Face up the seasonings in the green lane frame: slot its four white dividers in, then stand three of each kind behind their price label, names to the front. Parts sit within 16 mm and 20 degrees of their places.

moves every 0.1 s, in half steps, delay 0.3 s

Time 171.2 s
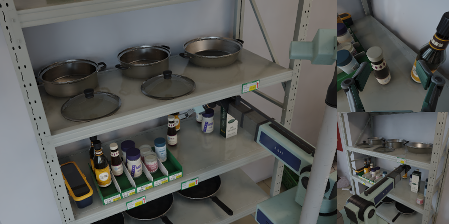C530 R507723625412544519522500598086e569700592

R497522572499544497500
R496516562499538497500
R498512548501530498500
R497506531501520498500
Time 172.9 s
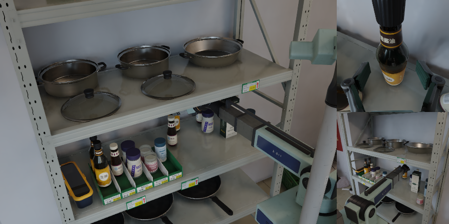C530 R501733646427547550557500582086e556706597

R482512513
R489508510
hold
hold
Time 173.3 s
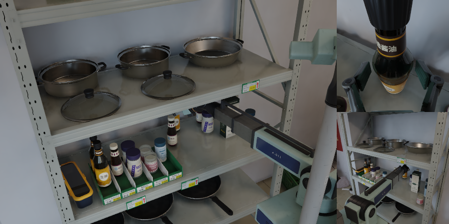C530 R497735649427547550557500582076e552709600

R500500500500500500460
R500500500500500500460
R500500500500500500460
R500500500500500500490
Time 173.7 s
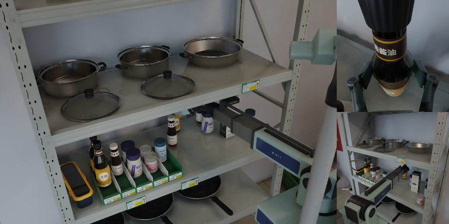C530 R496736650427547550557500582065e551709601

R500500500500500500490
R500500500500500500490
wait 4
R500482500
R502464497
R514452483
R531450463
R553456432
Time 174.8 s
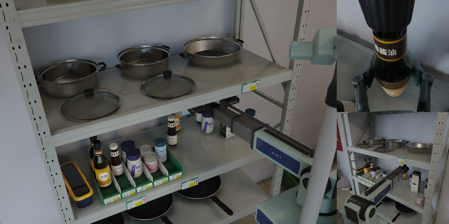C530 R496735650427547550557500582065e551708601

R570464405
R575466379
R570468364
R553468354500502500500
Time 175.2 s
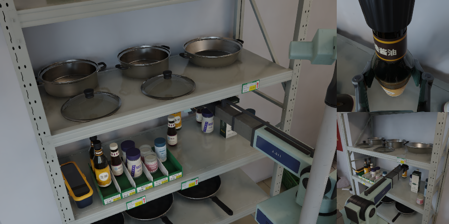C530 R500729644427547550557500582065e557703593

R533470348
R509468344
R489466343
R471462346
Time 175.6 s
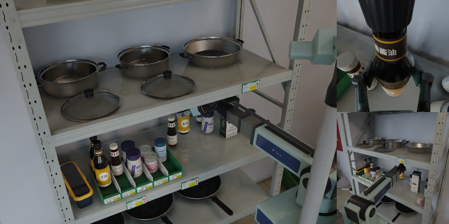C530 R511725624428547550557500582065e567699572

R456460350
R441456355501498503500
R430456360
R422454367
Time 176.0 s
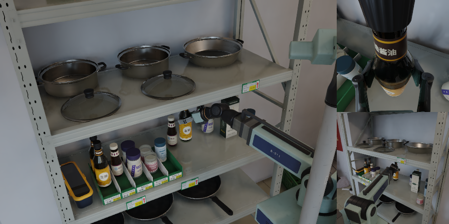C530 R508720598428548551558500582065e566696551

R415456370
R409458371
R404464372500496500500
R400470374
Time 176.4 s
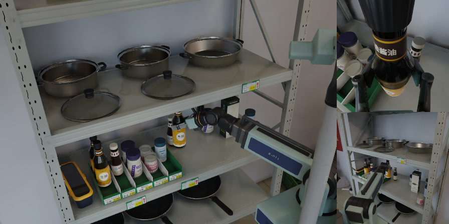C530 R499714580428547551557500582065e558691534

R395476378501494503500
R390484382501494503500
R384490388501494503500
R377498395500494500500
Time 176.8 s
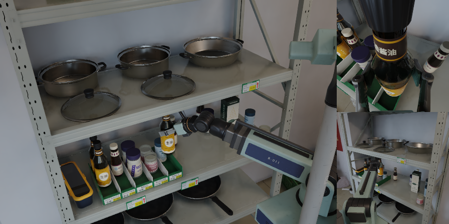C530 R484709561428547550557500582065e545687520

R372504404500494500500
R366510412500494500500
R362514419499494502500
R360520425500494500500
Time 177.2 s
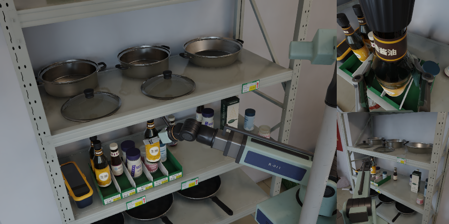C530 R466709544426547548554500584065e529687509

R360526429500494500500
R361530435500494500500
R368532439
R388530449
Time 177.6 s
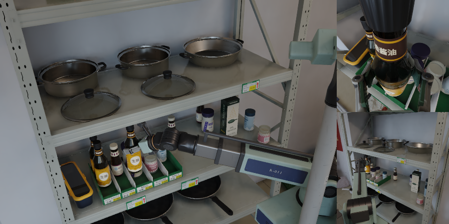C530 R445711532425547546552500585065e510689501

R412524460500496500500
R445514474
hold
hold
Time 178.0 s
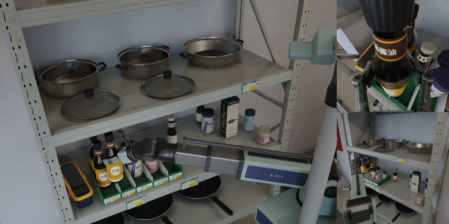C530 R424717523424547545550500586065e492693495

hold
hold
R500514504
R498532511
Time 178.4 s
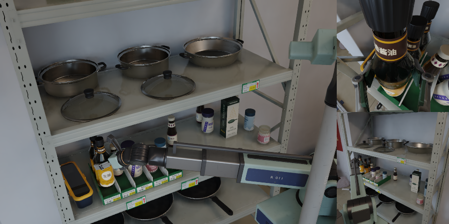C530 R420718521423547544549500587065e488694494

R496548514
R497554512
R499550509
R502546504
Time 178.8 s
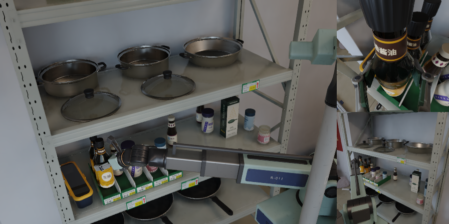C530 R419722522423547544549500587065e488698495

R502538501
R503532499
R503526499
R503520499
